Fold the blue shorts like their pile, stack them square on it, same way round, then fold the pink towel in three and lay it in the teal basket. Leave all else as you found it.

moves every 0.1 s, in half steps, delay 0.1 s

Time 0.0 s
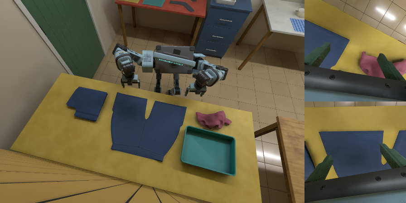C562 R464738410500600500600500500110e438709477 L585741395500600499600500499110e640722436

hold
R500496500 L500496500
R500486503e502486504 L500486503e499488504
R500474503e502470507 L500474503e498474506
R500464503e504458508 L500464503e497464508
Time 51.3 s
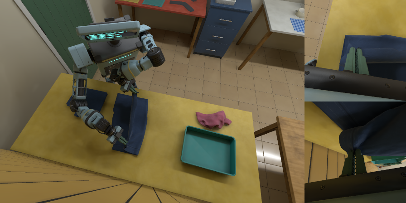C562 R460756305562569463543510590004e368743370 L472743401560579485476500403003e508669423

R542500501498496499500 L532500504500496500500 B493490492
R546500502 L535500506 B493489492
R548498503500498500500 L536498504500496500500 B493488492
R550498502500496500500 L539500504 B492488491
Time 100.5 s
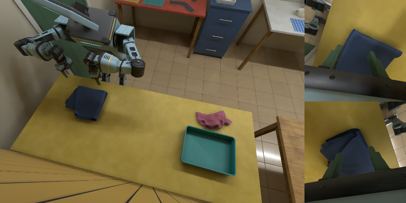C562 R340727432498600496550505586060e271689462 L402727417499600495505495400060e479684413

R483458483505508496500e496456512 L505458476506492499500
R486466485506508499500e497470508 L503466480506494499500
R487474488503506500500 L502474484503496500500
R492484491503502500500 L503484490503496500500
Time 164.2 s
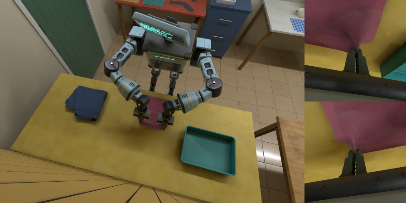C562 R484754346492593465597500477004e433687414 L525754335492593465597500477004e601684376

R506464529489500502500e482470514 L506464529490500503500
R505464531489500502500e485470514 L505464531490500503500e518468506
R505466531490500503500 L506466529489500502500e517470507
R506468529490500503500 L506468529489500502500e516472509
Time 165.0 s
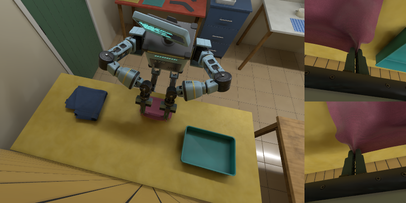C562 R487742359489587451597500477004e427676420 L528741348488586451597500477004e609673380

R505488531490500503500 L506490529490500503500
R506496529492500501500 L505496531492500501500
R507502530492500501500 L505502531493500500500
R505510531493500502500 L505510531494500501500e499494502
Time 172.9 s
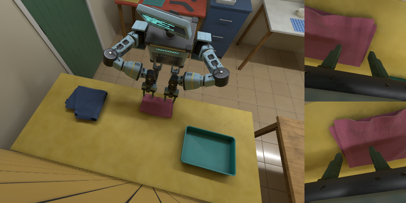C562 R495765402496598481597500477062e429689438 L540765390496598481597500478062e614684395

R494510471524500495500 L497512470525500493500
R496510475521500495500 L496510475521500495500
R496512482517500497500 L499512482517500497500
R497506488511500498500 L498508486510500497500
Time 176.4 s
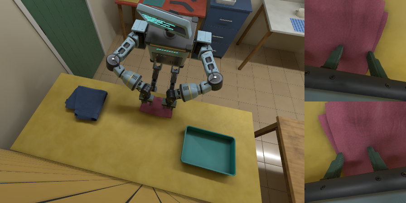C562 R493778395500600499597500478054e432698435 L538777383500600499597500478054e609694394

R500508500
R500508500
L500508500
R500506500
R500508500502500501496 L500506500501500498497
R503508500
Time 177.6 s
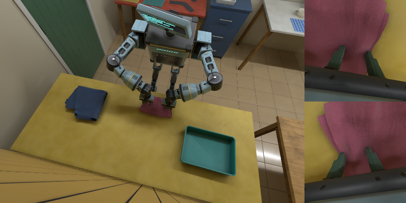C562 R493778395499600500598501478047e433699435 L537777383500600499597500478048e608694394

L497508500
R500508500
L500506500
R500508500
R500508500500500500496 L500508500501500498496
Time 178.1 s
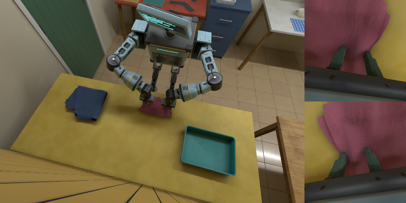C562 R494778395500600500598500478043e433699435 L537777383500600499597500478043e608694394

R503508500 L499508502
hold
hold
hold
L499508502
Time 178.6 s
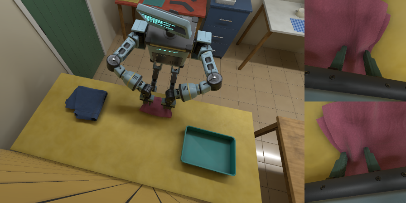C562 R494778395500600499598500478040e433699435 L537777383500600499597499478040e607694394

R500508500502500501495 L497508500500500500495
R503508500
R500508500 L500508500
hold
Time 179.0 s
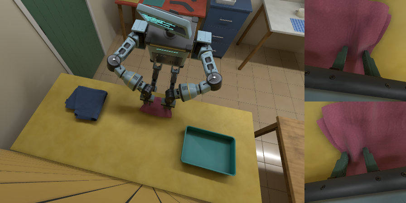C562 R495778394500600500598500478035e434699434 L536777383500600499597500478035e607694394

hold
R500508500 L499506502
R500508500500502500495 L499508502501500498495
L497508500
R500508500
hold
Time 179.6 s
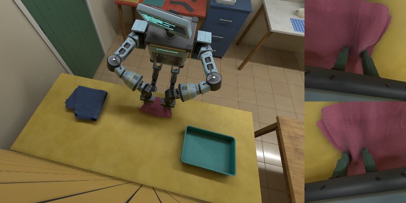C562 R495778394500600499597500477031e434699434 L536777383501600500597499478031e606694394

hold
hold
R500508500502500501496 L499506502502500501496
hold
L500508500
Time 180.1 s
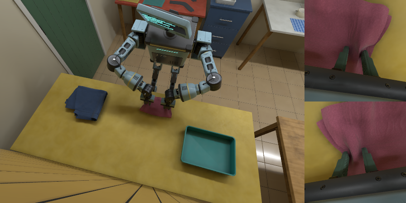C562 R495778394500600500597500477028e434699434 L535777384500600500597500478028e607695394

R499508502500500500500
R498500499 L498500499
hold
R498504499
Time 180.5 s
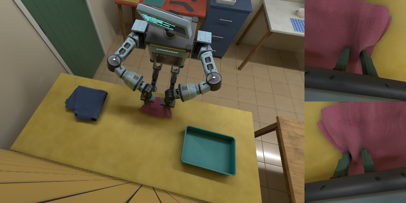C562 R495777394500600499597500478028e434699434 L535777383500600500597500478027e606694394

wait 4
L500504500
R500506500 L500506500
R501506498 L497506500
R503508500 L497506500
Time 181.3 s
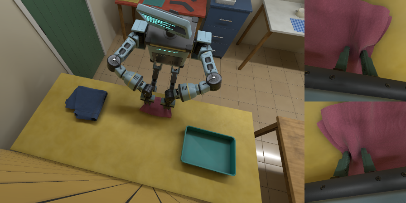C562 R496778394500600499597500477028e434699434 L535777383500600500597500478027e606695393

R503508500 L497508500
R504506498 L497508500
R504506498500500500493 L494506501500500500494
hold
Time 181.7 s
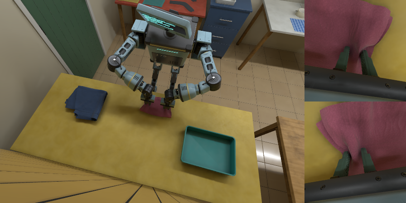C562 R496778394499600500597500477028e435699434 L535777384500600500597500478027e606695393

R503508500
hold
R500508500501500498495 L500508500500500500494
hold
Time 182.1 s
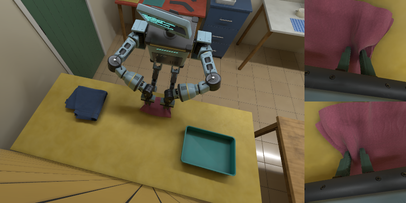C562 R497778394500600499597500478019e435699433 L534777384500600500597500477018e605695393

R497508500502500501492 L503506500500500500493
hold
R496508502502500501493 L506508499501498498493
R496508502502500501493 L506508499501498498493
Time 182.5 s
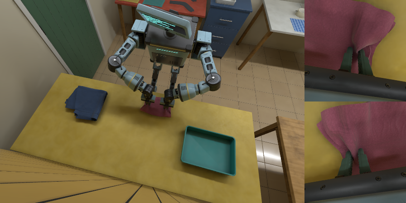C562 R497778394500600499597499478013e435699433 L533777384499600500597501477012e606695393

R495508504502500501494 L507508498500500497494
R495508504500500503494 L507510498500500497494
R493508502500500503494 L510508497500500497494
L510508497500498497494
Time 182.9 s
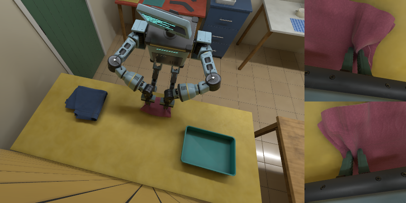C562 R497778394500600499598499478012e435699433 L533777384498600500597501477010e606695393

L510508497500498497495
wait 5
R493506502 L510506497
R493502502 L510504497
R493496502 L510498497
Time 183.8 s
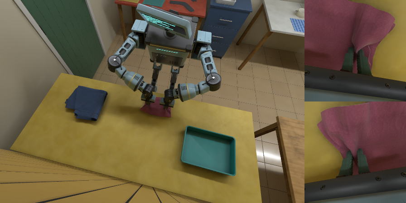C562 R497778394501600499598499478012e435699433 L533777384498600500597502477010e606695393

R493490502 L510490497
R493482502 L507482498
R493476502 L507476498
R492470501 L508470496
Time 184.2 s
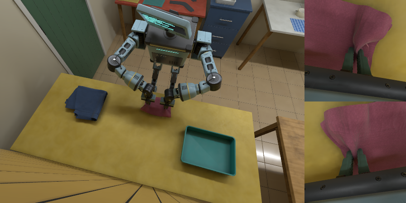C562 R497775394501600499598499478012e434697434 L533774384498600500597502477010e607693394

R493464500 L508464496
R493458500 L507458498
R493456502 L507456498
R493454502e498468503 L507454498e503468502
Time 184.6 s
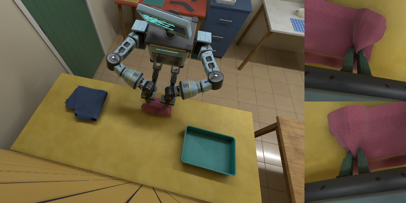C562 R497765394501600499598499478012e433693434 L533764384498600500597502477010e608689394

R492452501 L507454498
R493452500 L507452498
R494452501 L507452498
R493452502 L508452496
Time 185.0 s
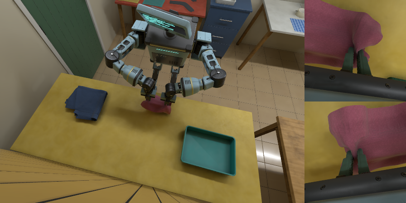C562 R497756394501600499598499478012e433687435 L533755384498600500597502477010e609683395

R493452502 L507454498
R494458501 L505456496
R494462501 L507462498e499474504
R494470501 L507470498
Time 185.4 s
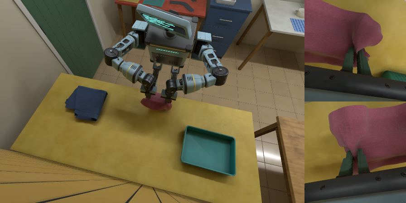C562 R497746394501600499598499478012e433683436 L533746384499600500597501477010e610678396

R494476501 L507476498
R493484500 L505484496
R493490500 L505490496
R493496502
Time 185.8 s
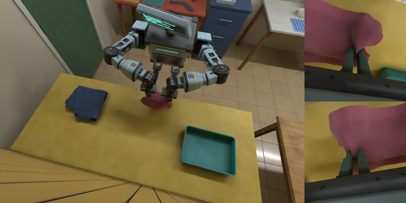C562 R497742394501600499598499478012e433681436 L533741384499600500597501477010e610676396

L507498498
hold
hold
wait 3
R492498497 L505498494
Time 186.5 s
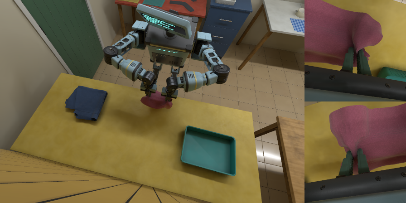C562 R497741394501600499598499478012e433681436 L533741384499600500597501477010e610676396

R492496491 L503496490
R489492484e506488499 L503494482
R488490479 L501490476
R487486471 L501486466
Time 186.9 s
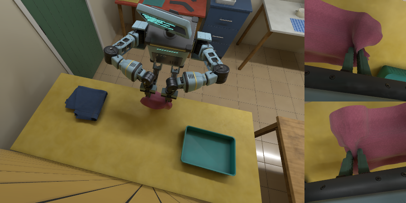C562 R496740390501600499598499478012e434680436 L533739381498600500597501477010e609676396

R486484462 L498486459
R483480453 L495480449
R480478446 L494476441
R480476443500502503500 L493476438
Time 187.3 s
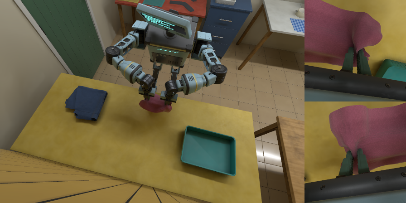C562 R494736380501600499598499478012e438679433 L530735370499600500597501477010e604676396

R480474443 L492476440
R480478450 L495478446e466494502
R482482457500500503500e528490489 L497480453e467492501
R485484467 L500484463e476496502
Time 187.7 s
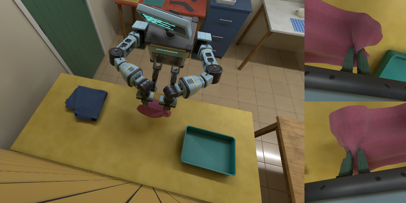C562 R492731369501600500597499478012e444679430 L528730359499600500597501477010e596676396

R487484473 L503486470e477496501
R490492483 L504492478
R490494490 L503496485
R491498496
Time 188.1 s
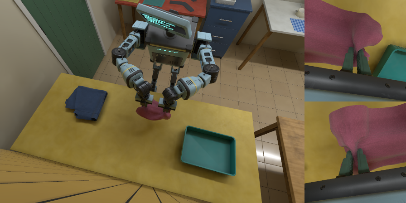C562 R491729365501600499597499478012e448678429 L526728355499600500597501477010e593676396

hold
L508498496
hold
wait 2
B501502500
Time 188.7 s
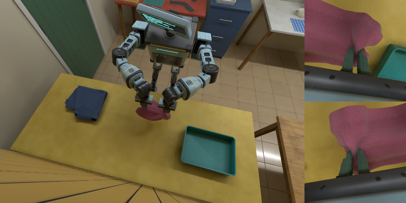C562 R491729364501600499597499478012e448678429 L526728355499600500597501477010e593676396

B502505500
B503509500
B504512500
B506514500
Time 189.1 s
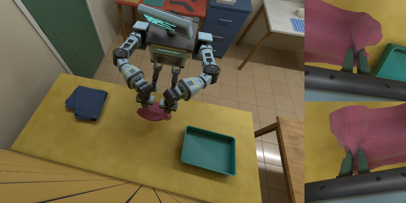C562 R494729362501600499597499478012e451678427 L529728353499600500597501477010e596676394

B507517500
B507520500
B508522500
B509525500
